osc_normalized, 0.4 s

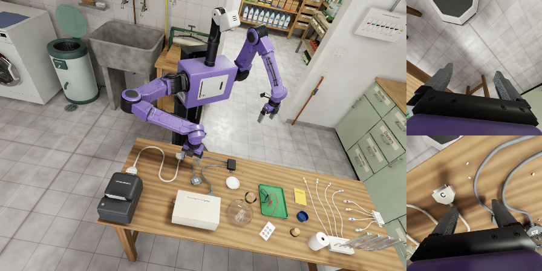R 447 -293 898, 2 -1 -100, 78 63 1, 78. L 391 274 965, 0 0 -100, 0 100 0, 94. Base. Camera 980 -683 1790, -54 44 -72, 49 86 16

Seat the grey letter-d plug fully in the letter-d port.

[-0.048, -0.028, 0.027, -0.034, -0.063, 0.781, -0.65, 0.000, 0.000, 0.000, 0.000, 0.000, 0.000, -1.00, 0.000, 0.000, 0.000]
